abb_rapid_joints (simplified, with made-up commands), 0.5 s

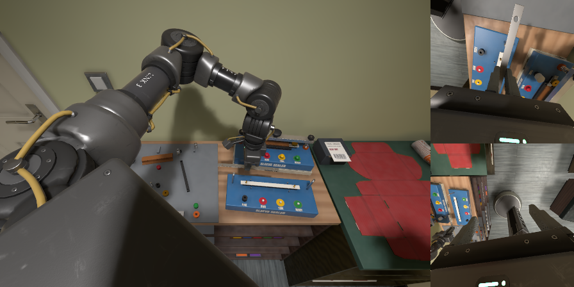R joints 153 42 -119 130 -75 44 -151, 370 -290 1365, 0 0 -100, -61 -79 0, 110. L joints 91 29 -110 105 -72 -3 110, 491 211 1029, -1 1 -100, 82 58 0, 13. Torso joints 908. Head 40 49. Camera 110 50 1602, 51 42 -75, 64 -77 0
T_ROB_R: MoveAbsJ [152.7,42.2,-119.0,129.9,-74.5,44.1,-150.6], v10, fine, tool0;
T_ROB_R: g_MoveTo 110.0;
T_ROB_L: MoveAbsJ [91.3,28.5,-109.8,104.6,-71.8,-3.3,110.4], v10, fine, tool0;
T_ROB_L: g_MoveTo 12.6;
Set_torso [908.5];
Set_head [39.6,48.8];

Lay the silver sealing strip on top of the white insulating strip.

T_ROB_R: MoveAbsJ [152.7,42.1,-119.0,129.9,-74.5,44.3,-150.6], v10, fine, tool0;
T_ROB_L: MoveAbsJ [86.0,14.1,-109.9,83.3,-68.6,-1.4,103.8], v300, fine, tool0;
T_ROB_L: g_MoveTo 8.4;
